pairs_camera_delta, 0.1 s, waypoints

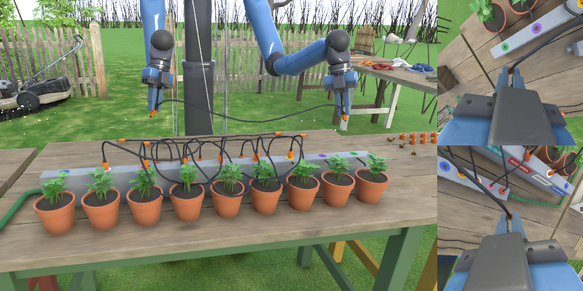R -214 -125 1002, -13 99 1, -69 -8 -72, 12. L 410 -111 990, 15 98 14, -85 5 53, 12. Base. Camera 518, 2 -91 -40

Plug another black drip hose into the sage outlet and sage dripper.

R: position x=+71 y=+0 z=+4 rotation rx=-3.5 ry=+10.1 rz=-5.0 grip=-12 | L: position x=-17 y=+7 z=-14 rotation rx=-7.5 ry=-8.8 rz=+3.2 grip=-12 | base forward=+0 left=+0 turn_left=+0.0
